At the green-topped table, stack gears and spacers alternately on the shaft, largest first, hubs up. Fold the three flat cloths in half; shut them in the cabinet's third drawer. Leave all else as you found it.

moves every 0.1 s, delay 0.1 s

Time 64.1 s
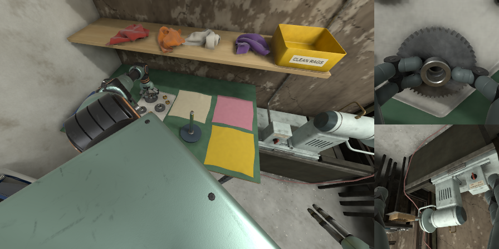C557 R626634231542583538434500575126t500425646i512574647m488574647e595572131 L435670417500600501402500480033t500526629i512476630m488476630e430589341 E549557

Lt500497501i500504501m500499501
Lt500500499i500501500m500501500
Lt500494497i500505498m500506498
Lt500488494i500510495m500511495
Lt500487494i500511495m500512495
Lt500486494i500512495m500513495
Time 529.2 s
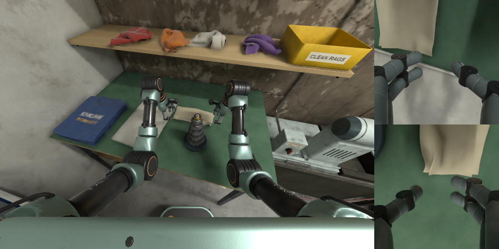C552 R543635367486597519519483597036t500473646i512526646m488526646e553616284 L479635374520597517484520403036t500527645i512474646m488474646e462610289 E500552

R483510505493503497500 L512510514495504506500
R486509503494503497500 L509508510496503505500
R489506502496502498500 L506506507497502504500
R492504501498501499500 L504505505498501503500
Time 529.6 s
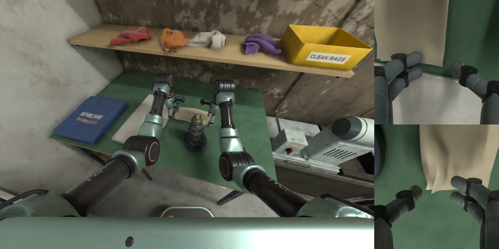C552 R536640369492599509523493597036t500473646i512526646m488526646e546611288 L484640380511599508478510403036t500527645i512474646m488474646e464599297 E500552

R496502499499501499500
R499500499 L501499499500500500500
hold
L500499499
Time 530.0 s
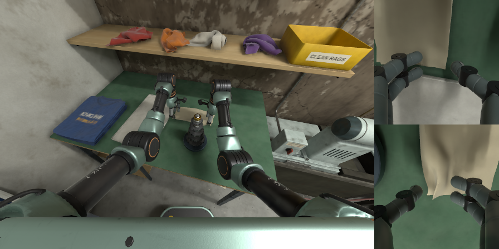C552 R534641369493599508524494597036t500473646i512526646m488526646e544610289 L484641381509599506477508403036t500527645i512474646m488474646e465595300 E500552

hold
Rt500504500i500497500m500496500 Lt500497500i500503500m500503500
R500500499t500505500i500496500 L500500499t500495499
R500502499499500500500t500504500i500496500 L500502498499500501500t500497500
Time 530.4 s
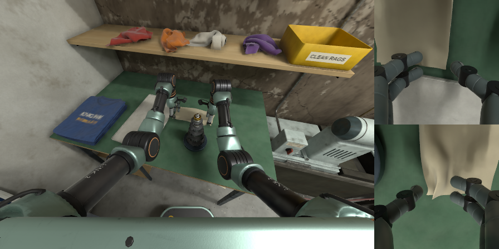C552 R534641369493599508524494597033t500474646i512525646m488524646e544610289 L485641381510599506477508403034t500526645i512475646m488475646e464595300 E500552

R500504499499500499500t500505498i500496499m500496499 L500504498499500502500t500494498i500504499m500504499
R500505499499500498500t500501500i500499500m500499500 L500506499499500502500t500487496i500510497m500509497
R499506498498500498500 L500506499499500502500t500498500i500502500m500501500
R500506498i500500501 L500506498500500502500t500505502i500498501m500498501
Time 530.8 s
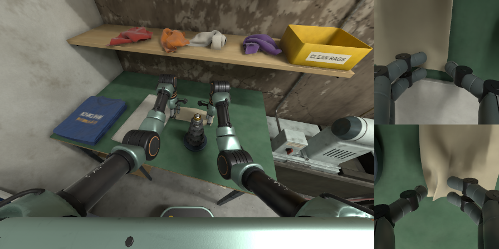C552 R534643369495600506523496597026t500479645i512522646m488521646e544609289 L484644381507600504477506403018t500517643i512481645m488481644e465594300 E500552

R500506499499500499500 L500507498500500502500i500495502
R500506498498500498500 L501507498499500502500
R500505498498500498500 L501506499499500502500m500499501
R500505499 L500506499499500502500
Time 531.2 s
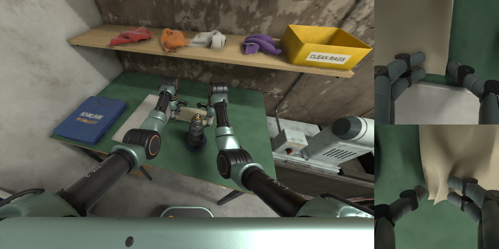C552 R534646368497600503523498597027t500478645i512522647m488522646e543609290 L485647381504600503477504403029t500524645i512478647m488478646e465593301 E500552

R500505499499500499500 L499504498
R500503499 L500503498500500501500
R500501499
hold
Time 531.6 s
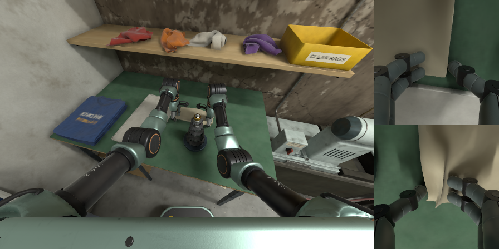C552 R534648369498600502523499597027t500478645i512522647m488521646e543609290 L485649381502600503477503403029t500524645i512477647m488477647e466592301 E500552

hold
hold
Lm500499500
hold
Rm500500501
R501500499
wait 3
Rt500505500i500495500m500495500 Lt500495500i500505500m500504501
R500500500 L500500499
Rt500505500i500495500m500495500 L500501500t500495500i500505500m500504500
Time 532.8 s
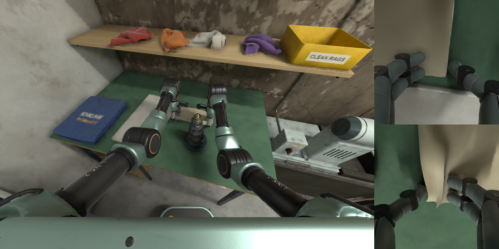C552 R535649369498600502523498597025t500479645i512521647m488521647e544609290 L485649381502600503477503403029t500523645i512478647m488477646e466592302 E500552

R501500500t500505500i500495500m500494500 L500501500t500495500i500505500m500506500
Rt500505500i500495500m500494500 L500501499t500495500i500505500
R500500500t500505500i500495500m500494500 L500501499t500495500i500505500m500505500
Rt500505500i500495500m500494500 L500501499t500496500i500506500m500506500
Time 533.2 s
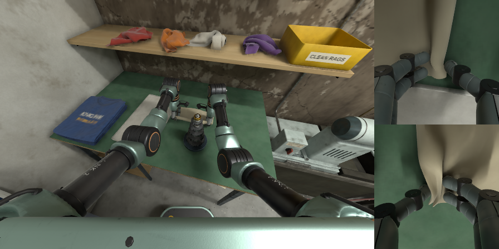C552 R535648369498600502523498597013t500485645i512515647m488515647e544608291 L485649382502600503477503403019t500519646i512484647m488481647e466590302 E500552

R500501500t500505500i500495500m500494500 L500501500t500499499i500506499
R500501500t500505500i500494500m500493499 Li500507499m500506500
R500501500t500505500i500494500m500493499 L500502500i500507499m500506499
Rt500506499i500494499m500498499 Li500506499m500506499
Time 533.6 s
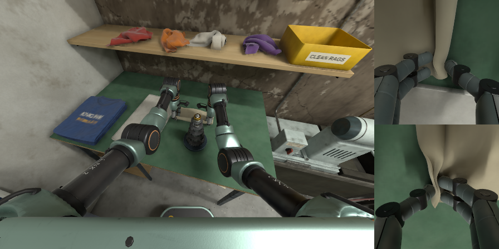C552 R535648370498600502523498597003t500490646i512510647m488511647e544608291 L485649383502600503477503403016t500519646i512487647m488485647e465589303 E500552

Rt500502499i500493499 L500501499t500498499i500507499m500506499
Ri500492499 Li500507499m500505500
Rt500510495i500491496m500492497 Lm500505500
Rt500519491i500486493m500486495 Lt500499500i500507499m500505500
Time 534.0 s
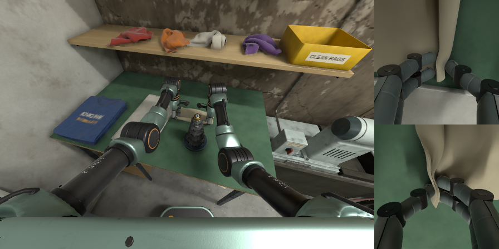C552 R535648370498600502523498597002t500490647i512508648m488510647e544608291 L485649383502600503477503403011t500520646i512491647m488491646e465588304 E500552

Rt500525487i500482490m500482492 Li500506499m500505500
R499500499 Li500506499m500506500
Lm500506500
Lt500494498i500505498m500504498
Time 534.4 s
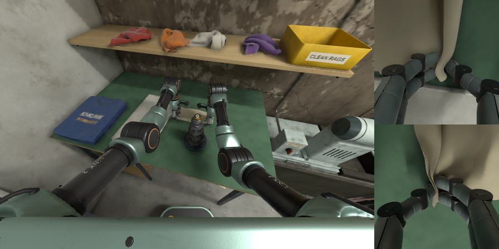C552 R535648370498600502523499597000t500491646i512506647m488508646e544608291 L485649383502600503477503403009t500521646i512495648m488495647e465588304 E500552

Lt500485494i500511494m500509495
Lt500477490i500517491m500514492
Lt500476490i500518491m500515492
Lt500482492
